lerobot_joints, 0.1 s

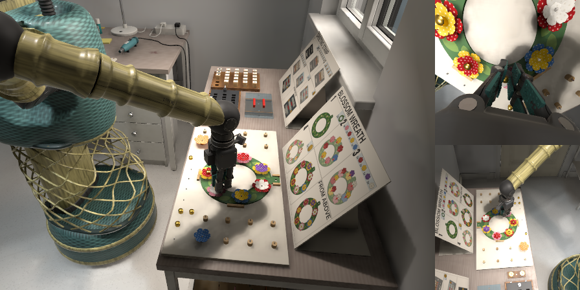R joints 134 40 30 106 -62 -58 2, 728 -307 51, 0 0 -100, 60 -80 0, 12. Torso joints 445. Camera 856 -939 694, -17 77 -61, 98 22 0
{"j1.pos": 134.3, "j2.pos": 40.4, "j3.pos": 29.7, "j4.pos": 105.6, "j5.pos": -61.6, "j6.pos": -58.4, "j7.pos": 2.2, "grip.pos": 11, "t1.pos": 445.4}

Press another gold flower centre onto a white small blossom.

{"j1.pos": 133.8, "j2.pos": 40.4, "j3.pos": 29.9, "j4.pos": 105.6, "j5.pos": -62.0, "j6.pos": -58.1, "j7.pos": 2.4, "grip.pos": 8, "t1.pos": 445.0}
